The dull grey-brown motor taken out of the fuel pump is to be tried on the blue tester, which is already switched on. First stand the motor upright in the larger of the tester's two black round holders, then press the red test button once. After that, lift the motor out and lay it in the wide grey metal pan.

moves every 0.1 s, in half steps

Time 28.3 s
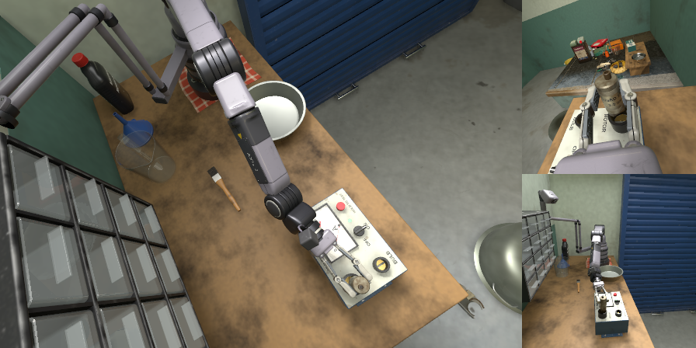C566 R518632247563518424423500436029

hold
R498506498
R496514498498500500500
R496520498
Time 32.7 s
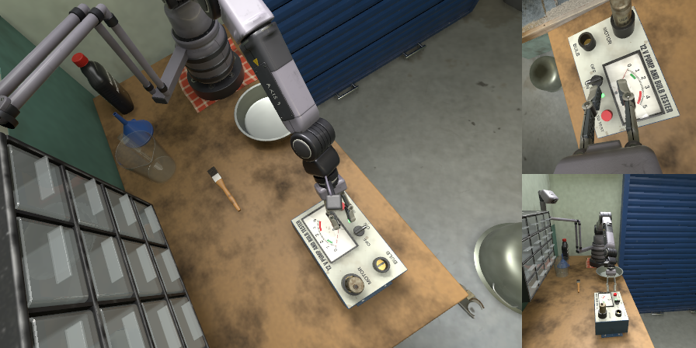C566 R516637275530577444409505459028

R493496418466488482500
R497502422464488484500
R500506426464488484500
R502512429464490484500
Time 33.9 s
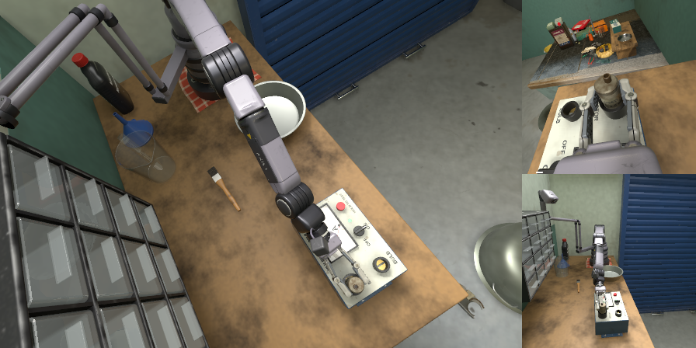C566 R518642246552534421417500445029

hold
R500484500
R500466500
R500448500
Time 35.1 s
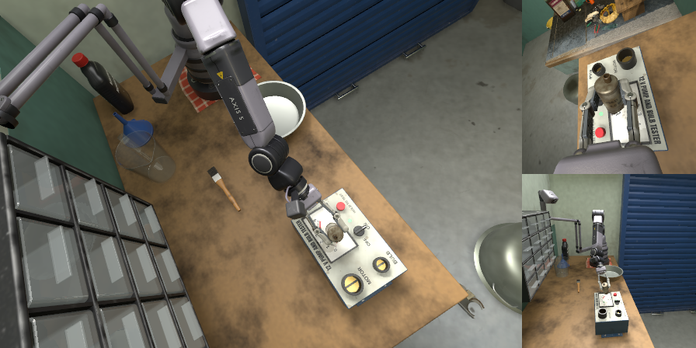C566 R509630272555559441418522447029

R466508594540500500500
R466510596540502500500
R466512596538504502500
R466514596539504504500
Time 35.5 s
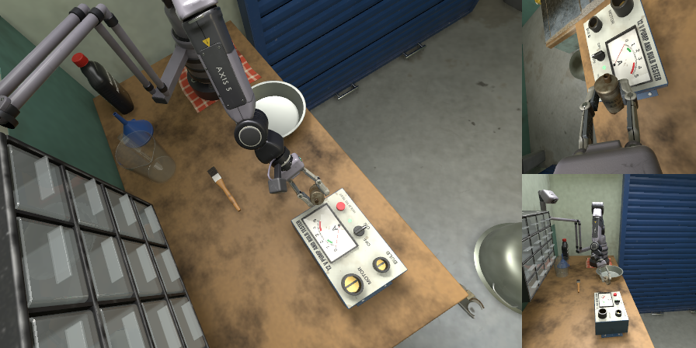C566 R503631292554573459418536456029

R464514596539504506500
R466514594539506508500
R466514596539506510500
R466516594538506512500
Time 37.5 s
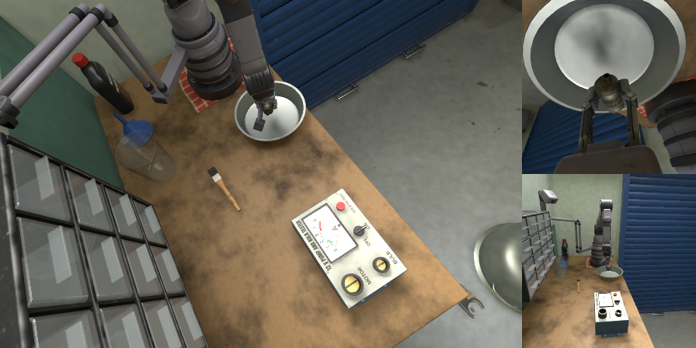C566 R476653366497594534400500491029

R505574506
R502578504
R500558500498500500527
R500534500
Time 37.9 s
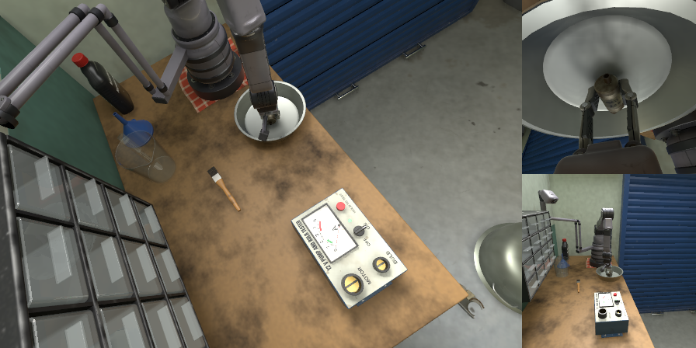C566 R477667367497594534400500491031

R500514500
hold
hold
hold
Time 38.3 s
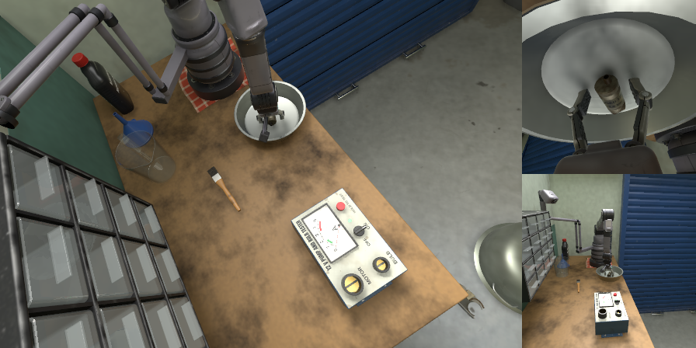C566 R477668367497594534400500490056

hold
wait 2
R500464500496502496500
R500428500491506491536
R502410498482508486500
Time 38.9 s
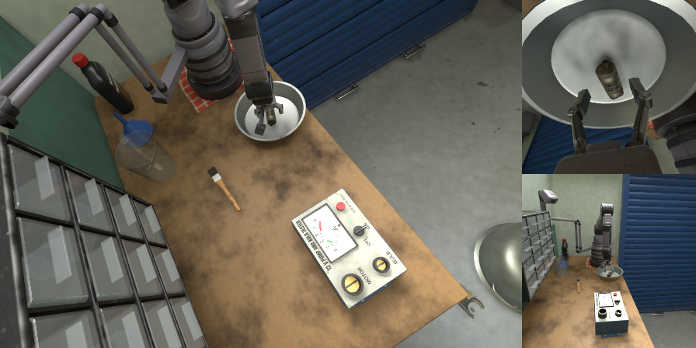C566 R477659367502596529400504493057

R502412498474508483500
R502412500468506483500
R500414500466504488500
R500414498465502492500
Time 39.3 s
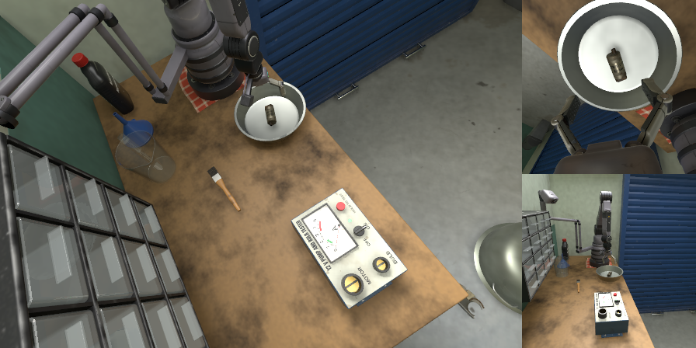C566 R477640367513599506401513495087

R500418498467500494500
R498448500479498496500
R500480500
R500498500
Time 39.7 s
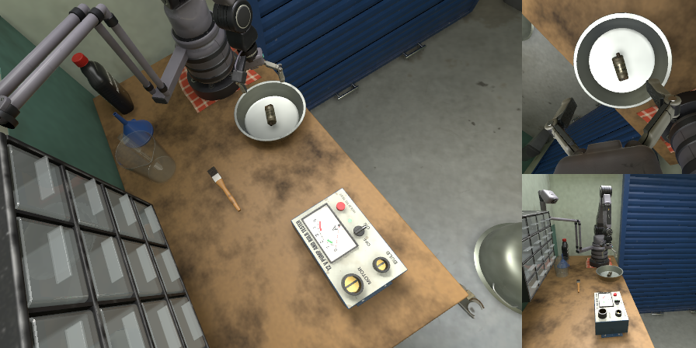C566 R477631367515599494401515493092

hold
hold
hold
hold
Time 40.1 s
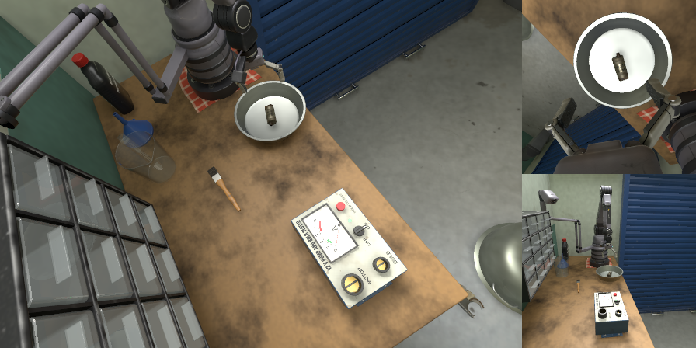C566 R477631366515599494401515493092

hold
hold
hold
hold
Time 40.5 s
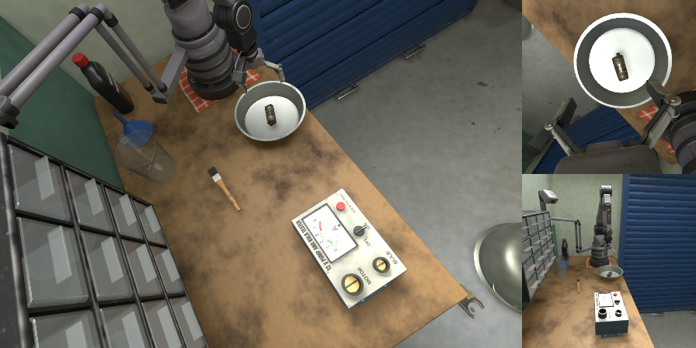C566 R477631366515599494401515493092

done
